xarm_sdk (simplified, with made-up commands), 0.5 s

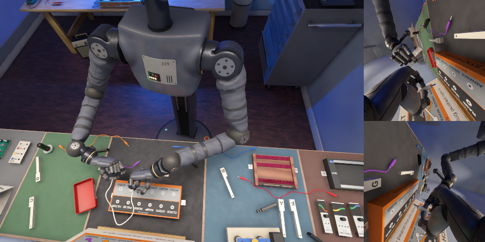R 501 -136 135, 70 53 -48, -58 81 5, 0, tips 19 35 106, 19 55 108, 6 45 63, -10 43 56, -22 42 51. L 529 -34 140, 87 -15 -47, 17 98 0, 0, tips 18 -35 107, 19 -55 107, 7 -45 62, -10 -43 56, -22 -42 51. Base. Camera 541 228 944, -43 -18 -88, -26 96 -6
right.set_servo_cartesian([501.2, -136.1, 135.0, 174.2, 60.9, -149.7])
right.set_gripper_position(3)
right.move_thumb(18.7, 34.6, 106.0)
right.move_index(18.7, 54.9, 107.6)
right.move_middle(6.3, 44.9, 62.5)
right.move_ring(-10.5, 43.2, 55.7)
right.move_little(-22.0, 42.1, 50.9)
left.set_servo_cartesian([529.4, -33.6, 139.7, -179.8, 62.2, 170.2])
left.set_gripper_position(0)
left.move_thumb(17.6, -35.3, 106.6)
left.move_index(19.1, -54.9, 106.8)
left.move_middle(6.6, -44.9, 62.4)
left.move_ring(-10.0, -43.0, 55.7)
left.move_little(-21.7, -41.5, 50.8)
base.move(0.0, 0.0, 0.0)

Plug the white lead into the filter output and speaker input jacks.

right.set_servo_cartesian([501.3, -136.1, 133.2, 174.2, 60.8, -149.6])
right.set_gripper_position(1)
right.move_thumb(19.0, 41.7, 102.4)
right.move_index(19.7, 48.1, 103.7)
right.move_middle(6.3, 44.4, 62.8)
right.move_ring(-10.2, 42.6, 55.8)
right.move_little(-21.5, 41.3, 51.0)
left.set_servo_cartesian([529.9, -33.6, 134.6, -179.9, 62.2, 170.1])
left.move_thumb(18.8, -48.0, 100.6)
left.move_index(21.8, -41.9, 97.1)
left.move_ring(-10.2, -42.4, 56.2)
left.move_little(-21.3, -41.5, 50.8)
